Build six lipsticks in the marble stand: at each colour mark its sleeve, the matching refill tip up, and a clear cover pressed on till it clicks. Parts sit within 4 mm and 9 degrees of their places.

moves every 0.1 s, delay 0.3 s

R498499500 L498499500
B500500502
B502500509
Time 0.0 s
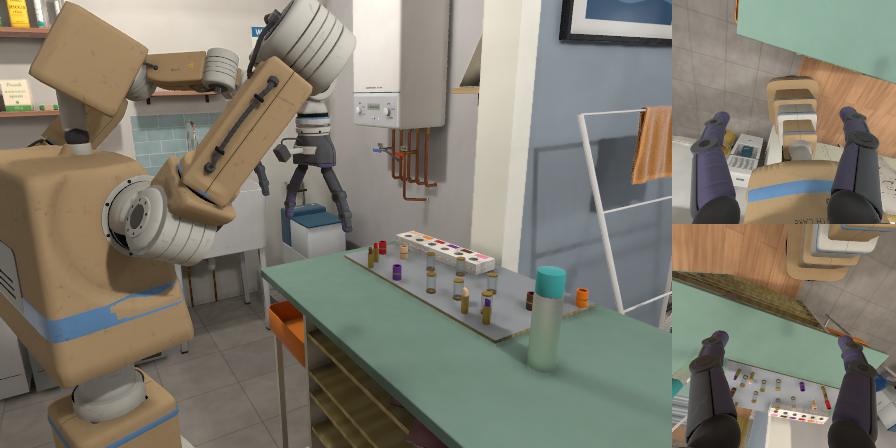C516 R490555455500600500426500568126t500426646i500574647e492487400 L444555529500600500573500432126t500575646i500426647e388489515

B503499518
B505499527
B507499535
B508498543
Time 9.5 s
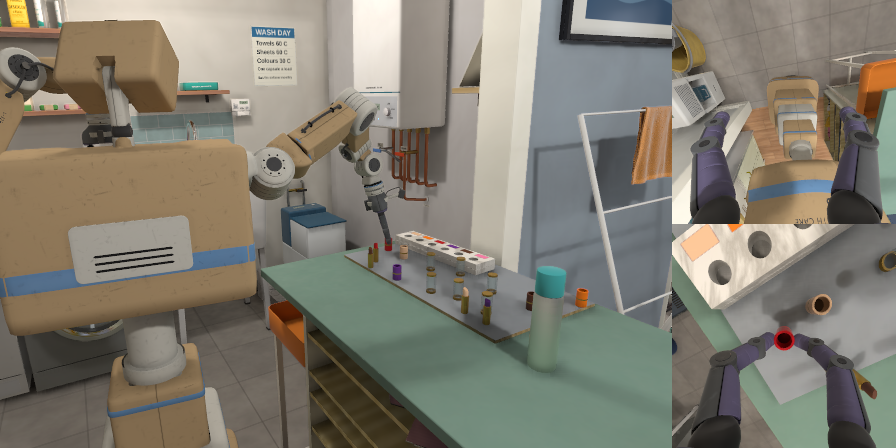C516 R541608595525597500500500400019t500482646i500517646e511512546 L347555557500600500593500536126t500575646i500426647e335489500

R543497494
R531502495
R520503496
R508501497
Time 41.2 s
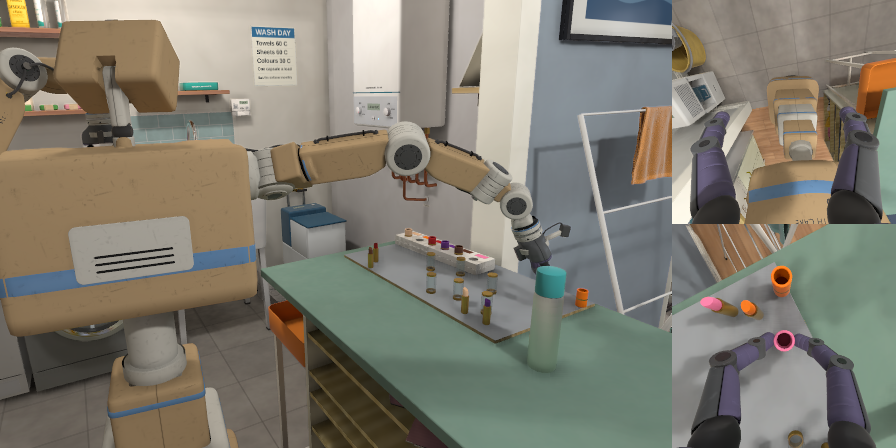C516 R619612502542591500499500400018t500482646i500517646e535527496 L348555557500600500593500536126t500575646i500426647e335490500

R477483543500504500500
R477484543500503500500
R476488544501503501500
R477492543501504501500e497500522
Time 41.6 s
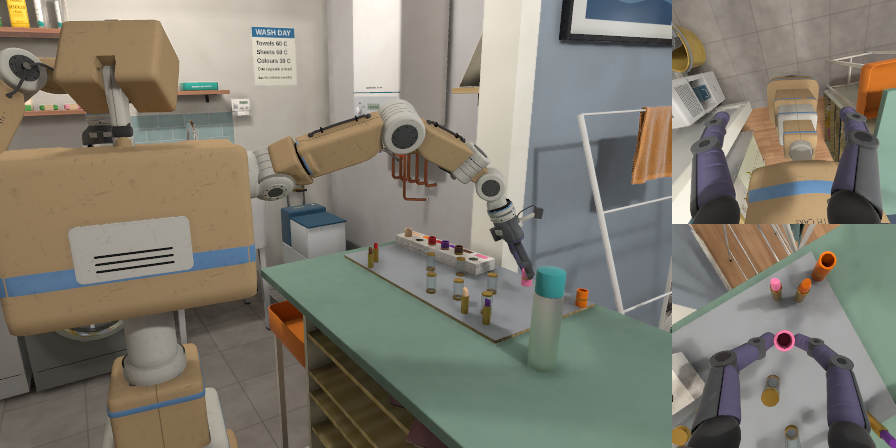C516 R610606520543590497493500400018t500482646i500517646e532517503 L347555557500600500593500536126t500575646i500426647e335490500

R477496543500504500500
R477499542500504500500
R478502541501503500500
R480503537501503500500
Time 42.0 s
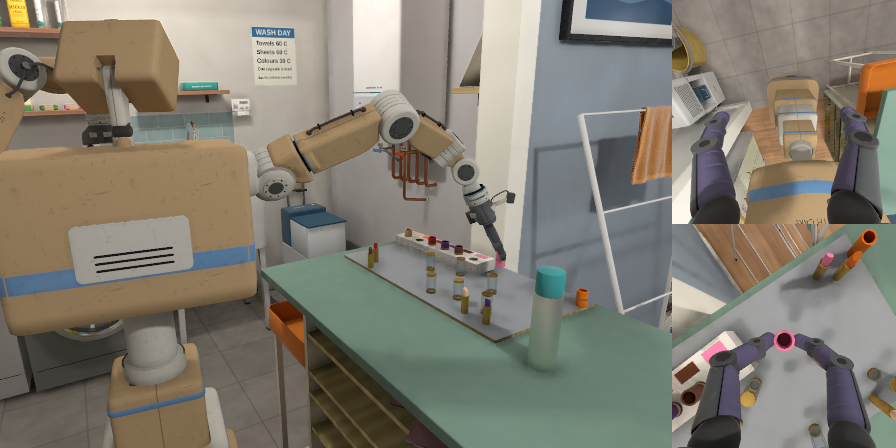C516 R601602539542591495488500401018t500482646i500517646e530515513 L348555557500600500593500536126t500575646i500426647e335489500

R485502526
R491501515500501500500
R495500506
hold
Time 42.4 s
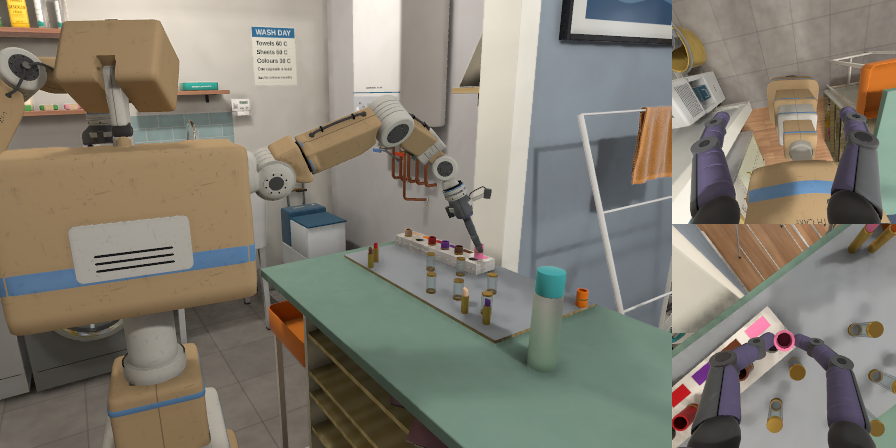C516 R593604556542591493484500401018t500482646i500517646e528518523 L347555557500600500593500536126t500575646i500426647e335489500

hold
hold
R500499499
R500500499
R500502499
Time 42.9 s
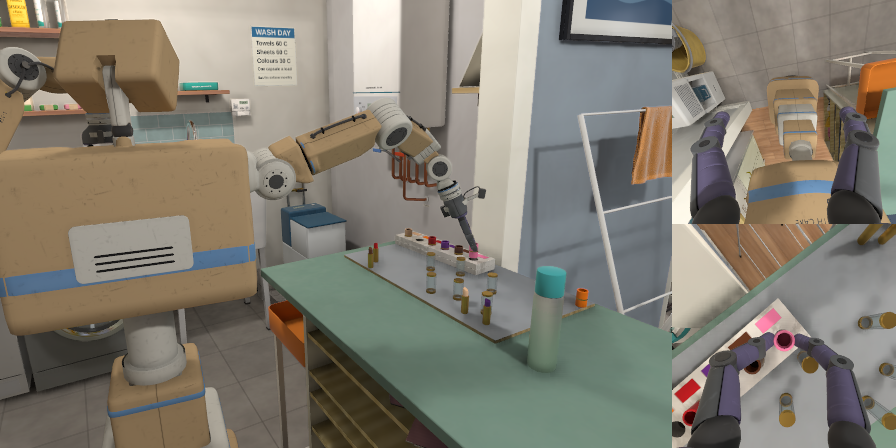C516 R592604558542591493483500401018t500482646i500517646e528519525 L347555557500600500593500536126t500575646i500426647e335489500

R500502499
R499503499
R499503498
R499503498
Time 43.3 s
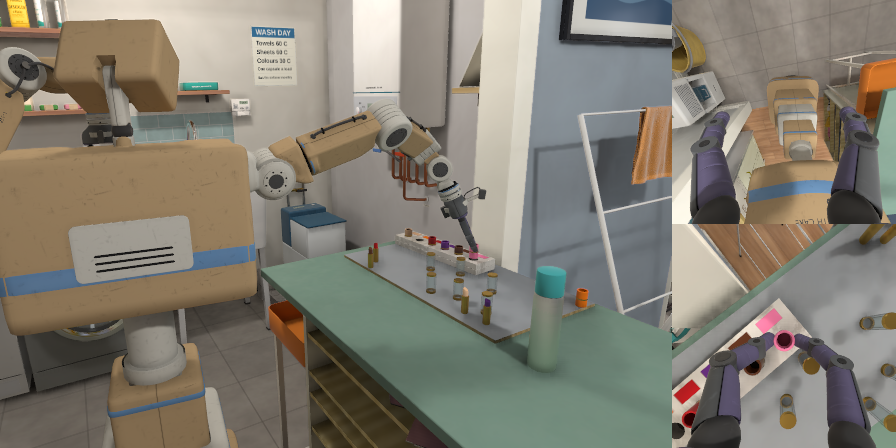C516 R592606558542591493483500401018t500482646i500517646e528520525 L347555557500600500593500536126t500575646i500426647e335489500

R499503498
R499503498
R499502498
R499502498t500504499i500494498
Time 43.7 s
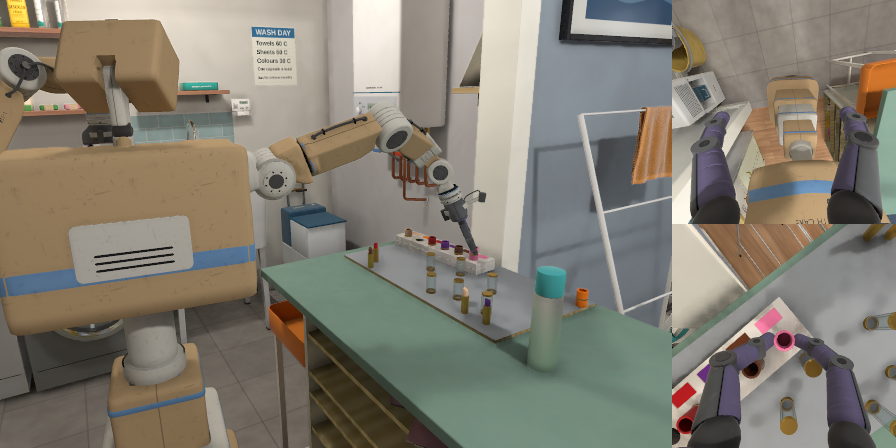C516 R592608558542591493483500401018t500482646i500517646e529521525 L347555557500600500593500536126t500575646i500426647e335489500

R499503498t500499500i500499500
R499502498t500498500i500502500
Rt500496500i500504500
Rt500494500i500507500
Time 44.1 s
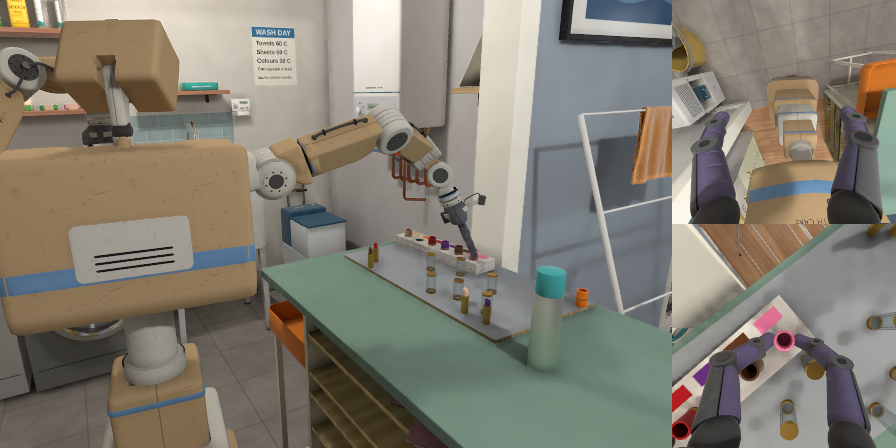C516 R592610558542591493483500401019t500482646i500518646e529522526 L347555557500600500593500536126t500575646i500426647e335489500

hold
hold
hold
hold
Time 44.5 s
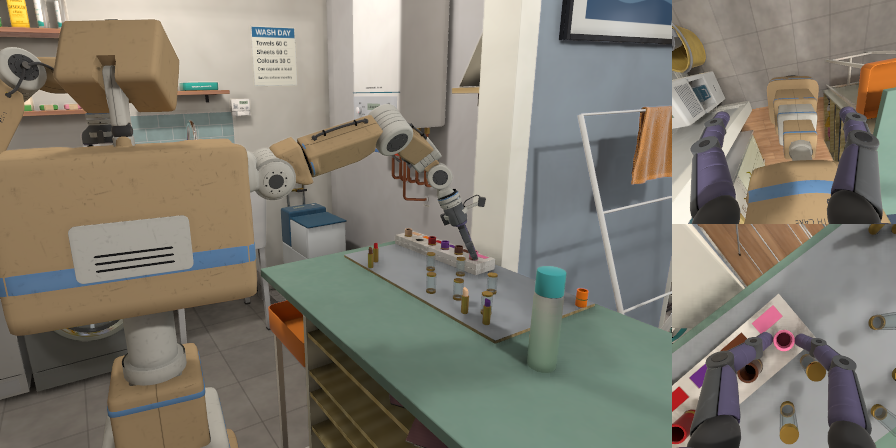C516 R592610558542591493483500401030t500476646i500523646e529523526 L347555557500600500593500536126t500575646i500426647e335489500

Re495495508
Re491490513
R499498498e490491516
Re489491514
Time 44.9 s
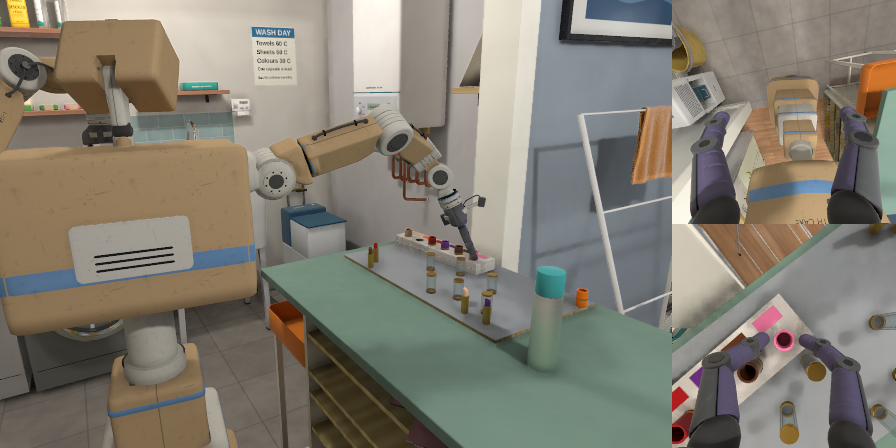C516 R592610558542591493483500401034t500475646i500525647e528521527 L348555557500600500593500536126t500575646i500426647e335489500

Re489493516
Re488495517
Re489498516
Re489500517
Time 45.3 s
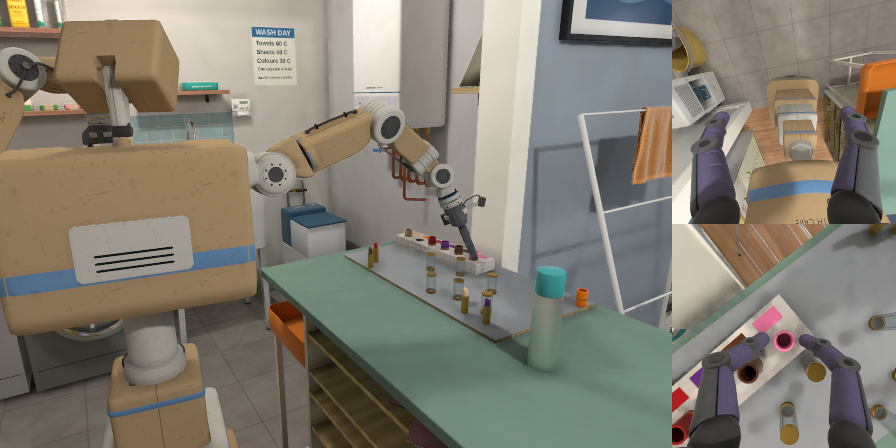C516 R592610558542591493483500401034t500475646i500525647e523516533 L347555557500600500593500536126t500575646i500426647e335489500

Re489502518
Re490504517
Re490507517
Re491509516
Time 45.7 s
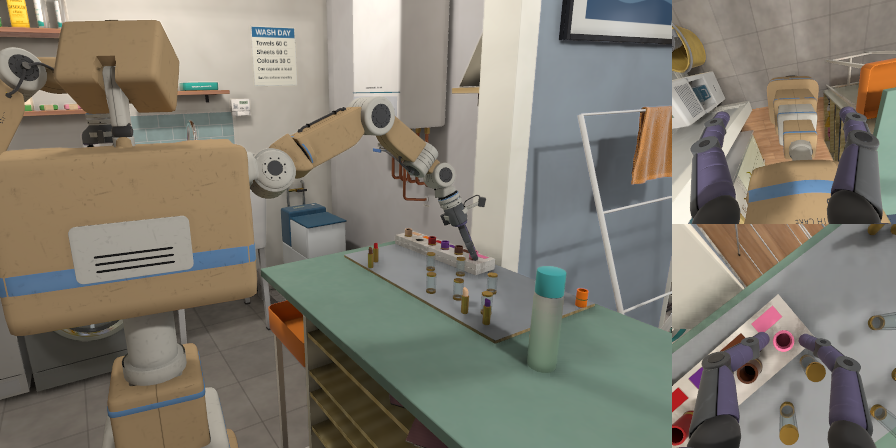C516 R592610558542591493483500401034t500475646i500525647e518515540 L347555557500600500593500536126t500575646i500426647e335489500

Re492511515
R500496499i500499500e493511513
R500490498t500504499i500494499e496504506
R501484496500501500500t500501500i500499500e498497500
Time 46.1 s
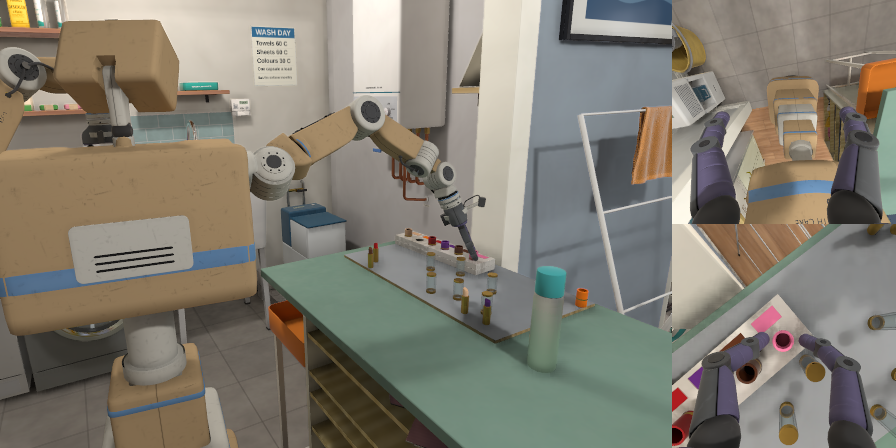C516 R592610558542591493483500401034t500475646i500525647e514518547 L347555557500600500593500536126t500575646i500426647e335489500

R507480488500502498500t500503499i500495499
R515481479499502496500t500499501i500501501
R523488470498503494500
R528495464498505492500
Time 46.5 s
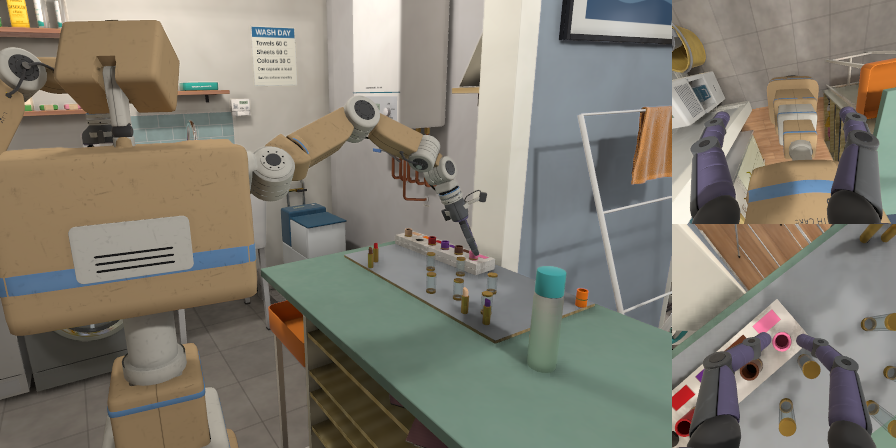C516 R594605556543590492482500402029t500477646i500522646e512516548 L347555557500600500593500536126t500575646i500426647e335489500

R530498462498505492500i500501500
R531499461498505491500
R530499461498505491500
R530498461498505491500
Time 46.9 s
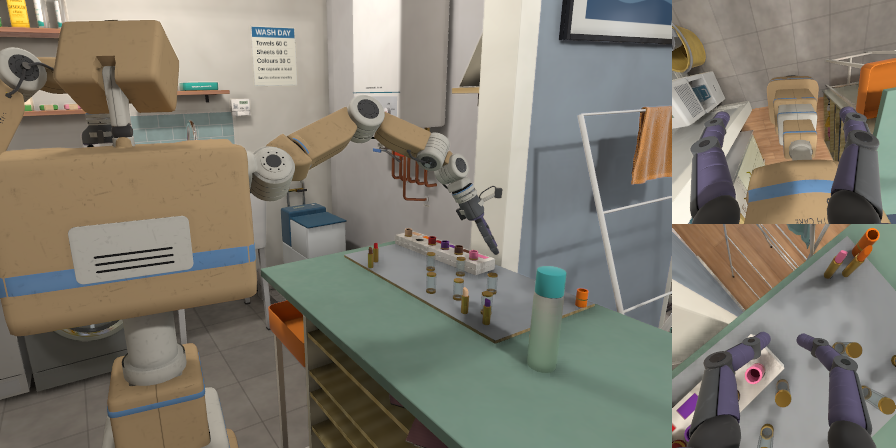C516 R605602541551585486476499403031t500476646i500523647e517518544 L348555557500600500593500536126t500575646i500426647e335489500

R530498460497505491500
R530499461497505491500
R530499461498505491500
R531499460498505491500
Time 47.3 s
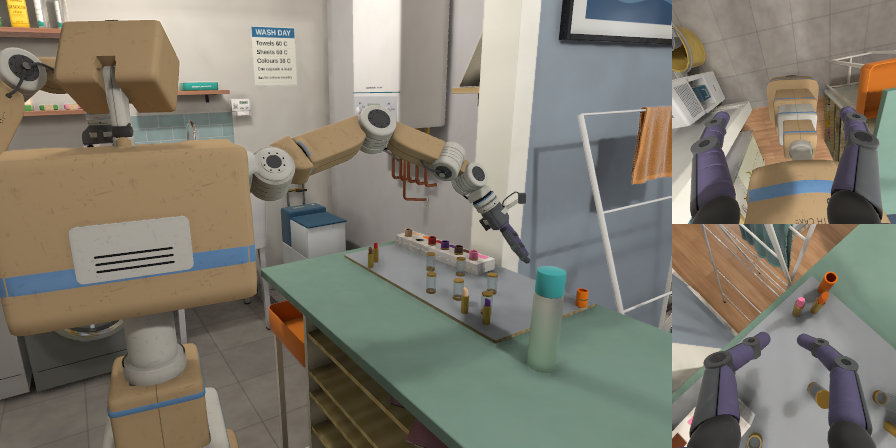C516 R619602524560577479468498405031t500476646i500523647e523525538 L347555557500600500593500536126t500575646i500426647e335489500

R530499462498504492500
R527499466498504492500
R519502475498503494500
R511505484499502496500
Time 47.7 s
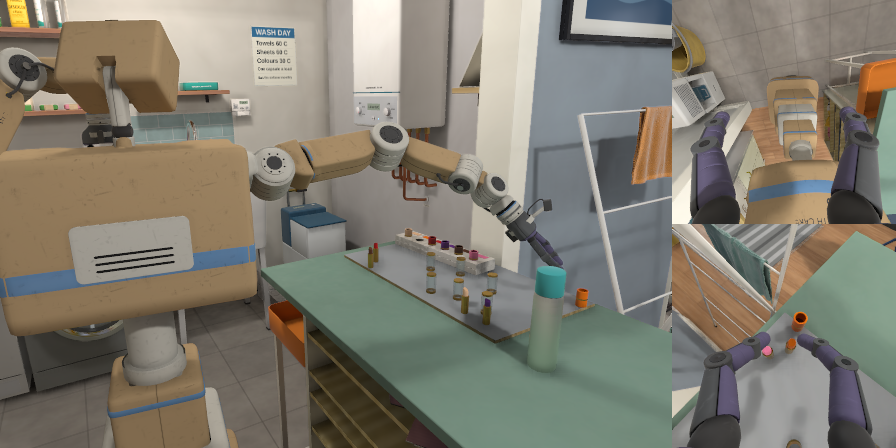C516 R632602508566569471461499408031t500476646i500523647e530536529 L348555557500600500593500536126t500575646i500426647e335490500

R505503491
hold
hold
hold
